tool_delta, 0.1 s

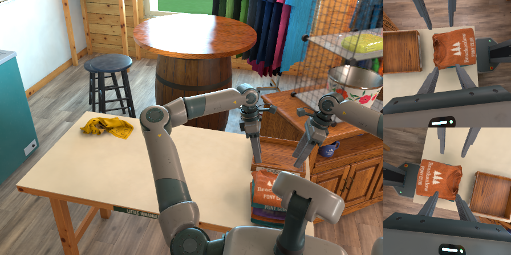R 422 833 1055, -28 96 0, 16 5 99, 55. L 277 833 1078, 26 96 -10, -16 -6 -99, 55. Base. Camera 1045, 1 55 83, 100 -2 0

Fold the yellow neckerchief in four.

R501501501500500500500 L499499500500500500500 B503521500
